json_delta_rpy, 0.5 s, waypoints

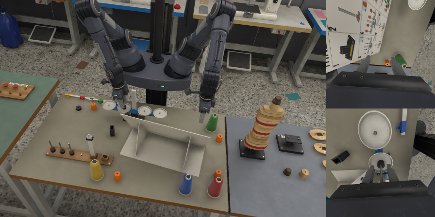R 322 -130 106, 1 17 -98, -100 9 0, 36. L 458 296 236, 0 0 -100, -100 0 0, 60. Base. Camera 1326 176 1099, -71 -6 -70, -14 99 6

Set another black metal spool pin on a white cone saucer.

{"right": {"position": {"x": 26.4, "y": -16.1, "z": 80.4}, "rotation": {"roll": 0.1, "pitch": -0.2, "yaw": 0.2}, "grip": 0.30}, "left": {"position": {"x": 0.4, "y": -0.4, "z": 0.1}, "rotation": {"roll": -0.4, "pitch": 0.1, "yaw": 0.0}}, "base": {"forward": -0.3, "left": -0.1, "turn_left": 0.0}}
